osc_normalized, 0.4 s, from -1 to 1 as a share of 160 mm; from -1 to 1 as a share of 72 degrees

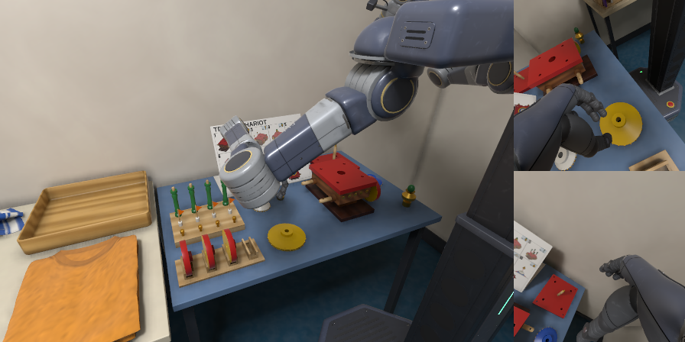R 544 -142 476, 0 0 -100, 100 0 0, 96, tips 15 -12 123, 21 106 124, 4 106 125, -13 107 122, -28 104 102. L 317 324 128, -26 9 -96, 1 100 9, 26, tips 15 -26 125, 24 -67 125, 6 -67 125, -10 -40 66, -21 -39 60. Base. Camera -338 618 625, 82 -30 -49, -35 -94 -2

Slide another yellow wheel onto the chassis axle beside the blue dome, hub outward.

[0.001, 0.002, 0.000, 0.000, 0.000, 0.000, -1.00, 0.000, 0.000, 0.000, 0.000, 0.000, 0.000, 0.000, 0.000, 0.000, 0.000, 0.000, 0.000, 0.000, 0.000, 0.000, -0.067, 0.583, -0.032, -0.046, -0.006, 0.008, 0.45, 0.000, 0.000, 0.000, 0.000, 0.000, 0.000, 0.000, 0.000, 0.000, 0.000, 0.000, 0.000, 0.000, 0.000, 0.000, 0.000, 0.000, 0.000]
